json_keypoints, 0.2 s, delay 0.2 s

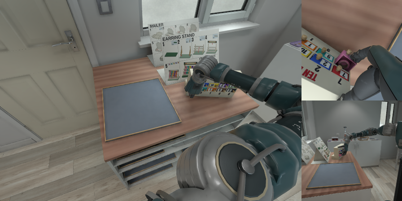R 281 -644 938, 51 -71 -48, -27 40 -88, 94, tips 15 -8 124, 24 101 126, 6 101 125, -10 40 66, -22 39 59. Base. Head -50 48. Camera 100 -64 1421, 43 -51 -74, -77 -64 0
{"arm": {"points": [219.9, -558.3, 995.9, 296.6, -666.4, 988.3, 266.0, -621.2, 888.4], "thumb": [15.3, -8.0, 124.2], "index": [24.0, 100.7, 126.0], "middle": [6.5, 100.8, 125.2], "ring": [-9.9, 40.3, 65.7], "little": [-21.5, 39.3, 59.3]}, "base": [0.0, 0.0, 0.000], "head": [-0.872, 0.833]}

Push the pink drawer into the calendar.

{"arm": {"points": [220.5, -559.1, 1000.1, 292.8, -661.4, 975.3, 266.7, -624.5, 900.6], "thumb": [12.7, 15.1, 127.2], "index": [24.8, 97.3, 126.9], "middle": [7.0, 97.2, 125.7], "ring": [-9.9, 40.2, 65.3], "little": [-21.6, 38.9, 59.4]}, "base": [0.1, -0.1, 0.001]}
